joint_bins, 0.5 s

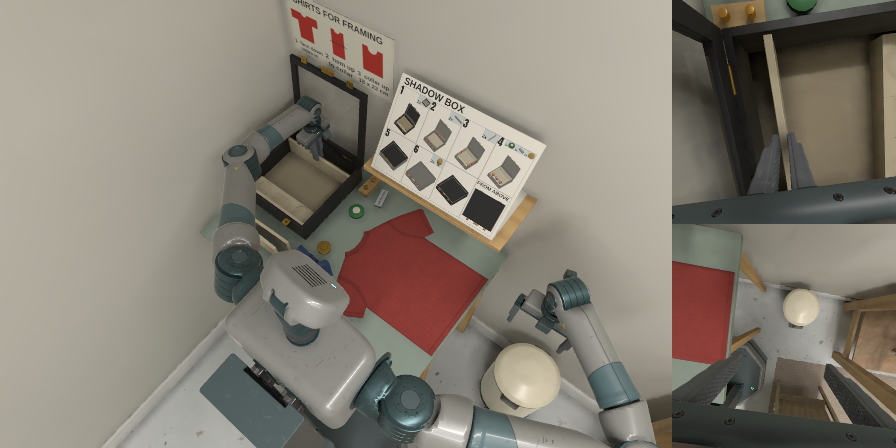R joints 79 69 -77 123 -92 95 -127, 481 -376 279, 0 0 -100, 1 -100 0, 128. L joints 65 50 -72 51 79 -78 -91, 680 582 89, 0 0 -100, -100 1 0, 13. Torso joints 824. Base. Camera -76 -301 1565, 33 37 -87, 63 -77 -9

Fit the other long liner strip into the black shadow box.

128 128 128 127 128 128 128 255 106 158 134 184 124 159 154 16 128 128 128 128
